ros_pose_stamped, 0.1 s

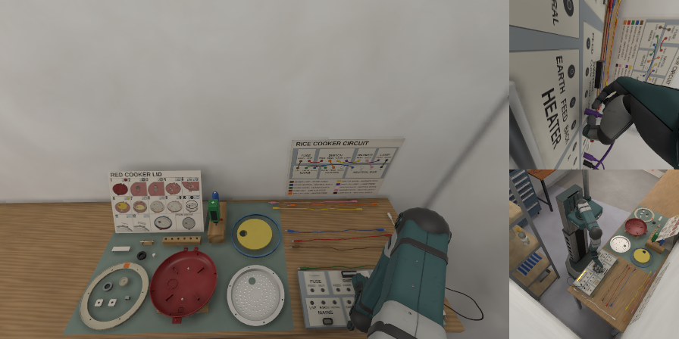R 441 -222 40, 24 -73 -64, 95 31 0, 8, tips 16 29 107, 19 60 110, 7 44 63. Base. Camera 24 181 977, 74 8 -66, 10 -99 0
pose: {position: {x: 0.4414, y: -0.2217, z: 0.0400}, orientation: {x: 0.530, y: 0.734, z: -0.247, w: 0.344}}
gripper: {position: 0.0078}
thumb: {thumb_x: 0.0161, thumb_y: 0.0294, thumb_z: 0.1070}
index: {index_x: 0.0185, index_y: 0.0602, index_z: 0.1098}
middle: {middle_x: 0.0066, middle_y: 0.0443, middle_z: 0.0630}
base: {forward: 0.0000, left: 0.0000, turn_left: 0.000}

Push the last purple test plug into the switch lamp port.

pose: {position: {x: 0.4388, y: -0.2139, z: 0.0449}, orientation: {x: 0.524, y: 0.739, z: -0.244, w: 0.346}}
gripper: {position: 0.0137}
thumb: {thumb_x: 0.0171, thumb_y: 0.0274, thumb_z: 0.1060}
index: {index_x: 0.0176, index_y: 0.0672, index_z: 0.1079}
middle: {middle_x: 0.0066, middle_y: 0.0424, middle_z: 0.0700}
